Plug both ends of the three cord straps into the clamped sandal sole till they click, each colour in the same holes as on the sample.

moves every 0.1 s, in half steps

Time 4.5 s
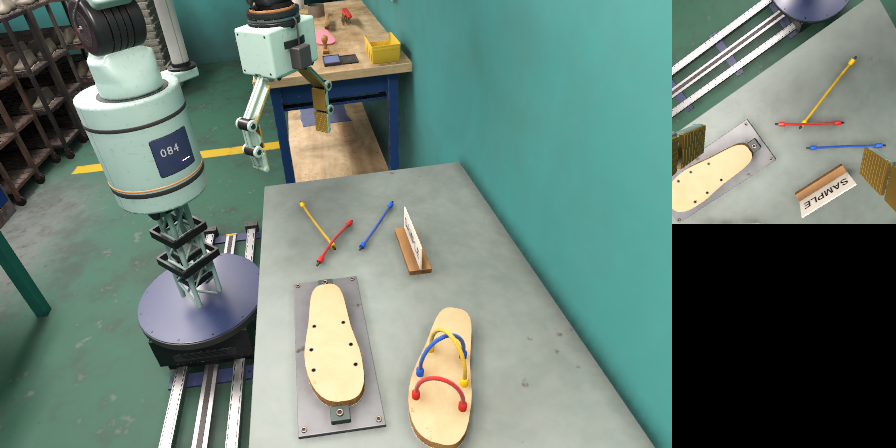C536 R471599453500600500560500580176e419419500

B490511493
B493508495
hold
hold
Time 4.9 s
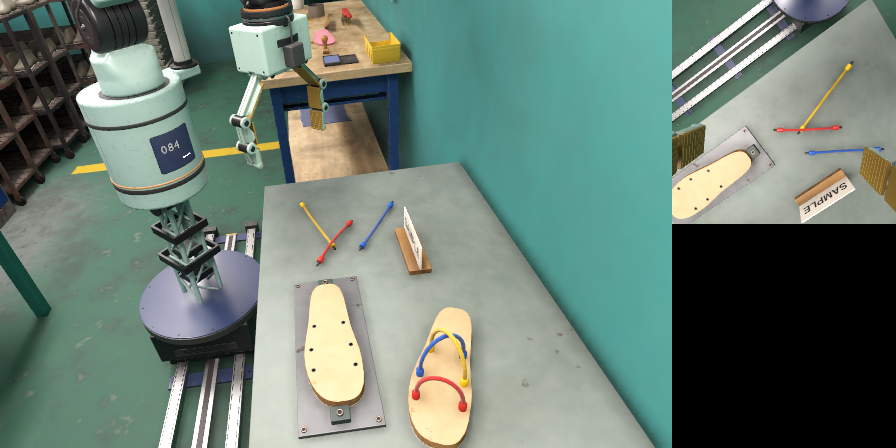C536 R468599456500600500562500579176e417419503

hold
hold
hold
hold
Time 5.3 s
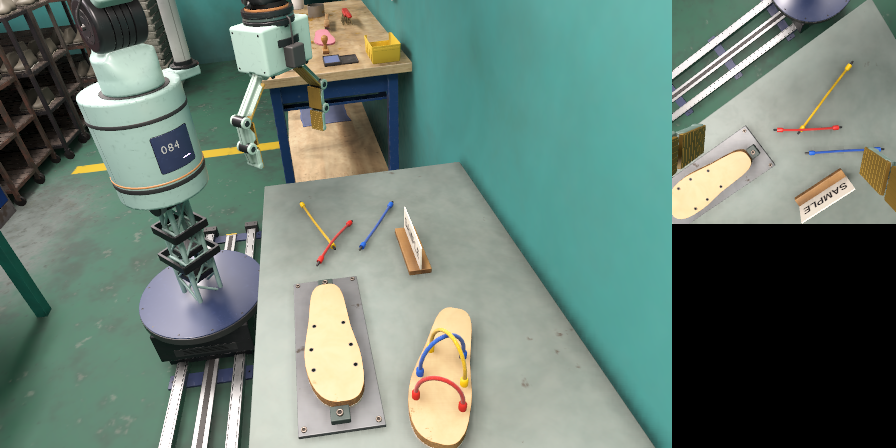C536 R468599456500600500562500579176e417419503

R502506499500506500460
R503514497500514500460
R506528493499524498460
R509538492499532498460
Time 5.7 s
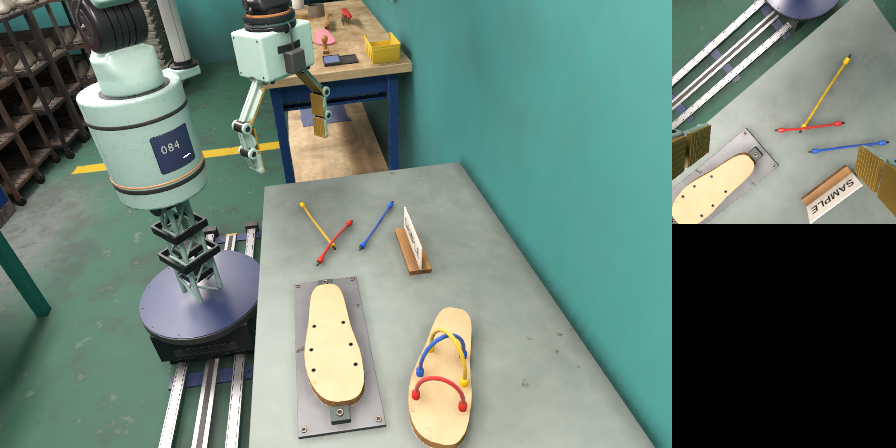C536 R469602455500600500569500572161e419421501

R511544491497534499460
R511548491497534499460
R511548491497536497460
R509548490497536497460
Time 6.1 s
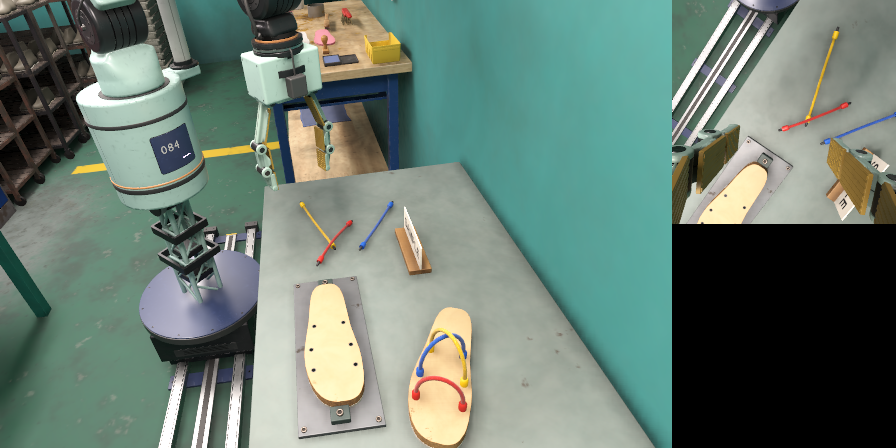C536 R471612453501600499586500551103e425427496

R509548492497534497460
R509548492497534499460
R509548492497536499460
R510548493496536500464
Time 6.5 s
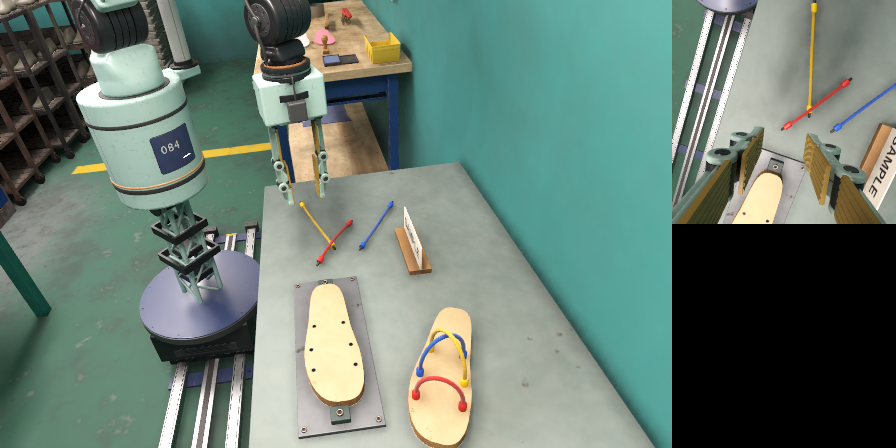C536 R473623451500600497597500526046e432434491

R508548494495534498500
R508550494497534497500
R506550493497536499500
R507550495497536499500
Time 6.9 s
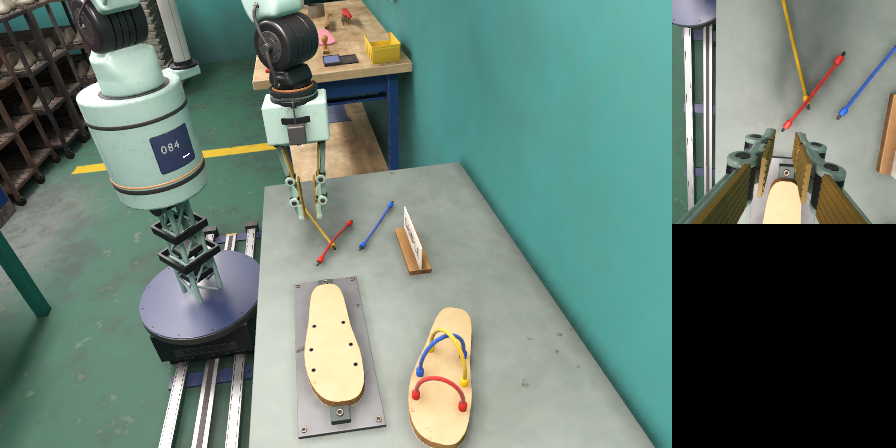C536 R475634450500600495600500500024e438442487

R507550497496536500500
R505548496496534500500
R505550496496534500500
R501548497497536499500
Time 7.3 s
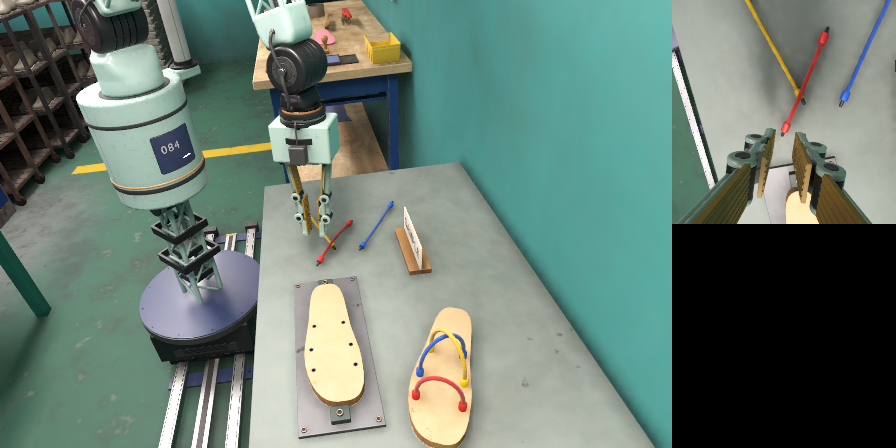C536 R476644449498600493596500473024e445451484

R502544499498534501500
R502536499498532501500
R502524499497524499500
R501514497497514499500
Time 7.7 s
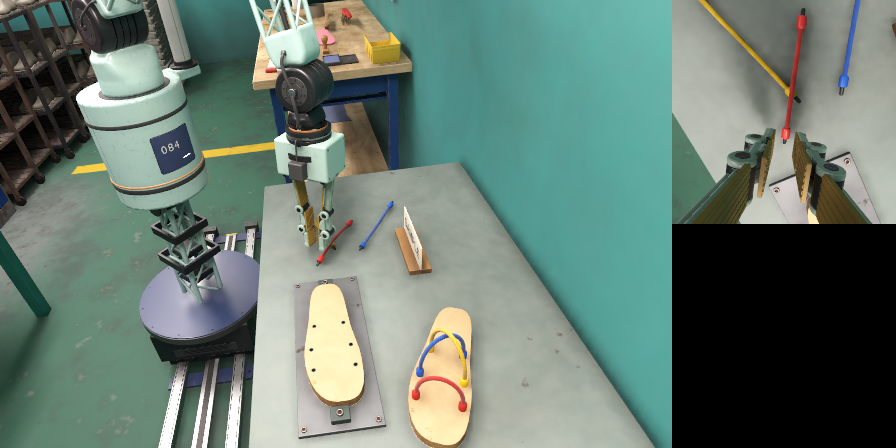C536 R477653449496600493588500452024e449457481

hold
R500502500500502500500
hold
hold
